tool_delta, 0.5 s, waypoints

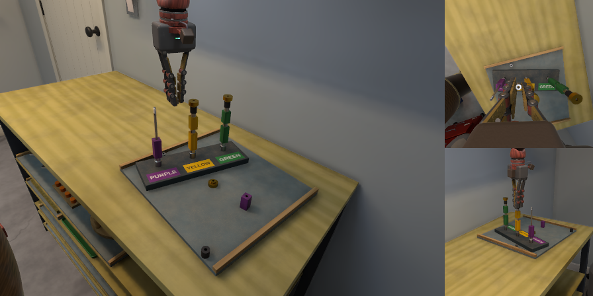R -101 278 666, 1 100 1, 86 -1 52, 11. Base. Camera 496, 4 54 84, 100 -8 0

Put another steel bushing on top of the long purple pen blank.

R473437480501499504497 B500500500
